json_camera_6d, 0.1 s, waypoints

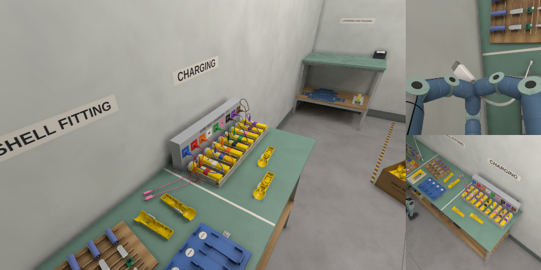R -474 199 266, -10 39 91, 21 91 -37, 0, tips 0 -7 131, 8 4 132, -7 4 133. Base. Camera 679, -4 -85 -53
{"arm": {"position": [-0.474, 0.199, 0.266], "rotation": [0.972, -0.153, 0.177, 0.209, 0.906, -0.367], "gripper": 0.000, "thumb": [0.000, -0.007, 0.131], "index": [0.008, 0.004, 0.132], "middle": [-0.007, 0.004, 0.133]}, "base": [0.000, 0.000, 0.000]}

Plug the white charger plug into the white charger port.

{"arm": {"position": [-0.461, 0.164, 0.230], "rotation": [0.936, -0.217, 0.278, 0.303, 0.899, -0.316], "gripper": 0.000, "thumb": [0.000, 0.000, 0.126], "index": [-0.004, -0.002, 0.122], "middle": [0.006, -0.004, 0.122]}, "base": [0.000, 0.000, 0.000]}
